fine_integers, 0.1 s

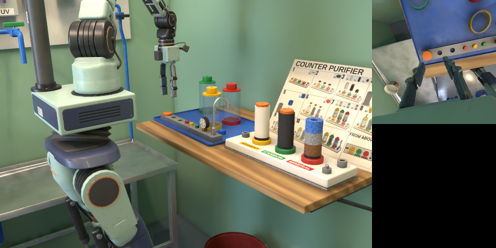R 437 281 131, -1 -2 -100, 3 -100 2, 56. Base. Camera -385 -1095 479, 52 80 -29, 83 -56 -3
43705,28100,13134,31261,473,-99,5602,0,0,0

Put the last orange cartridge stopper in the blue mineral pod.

44147,30322,9791,31313,-14,-48,5602,-2,-3,1
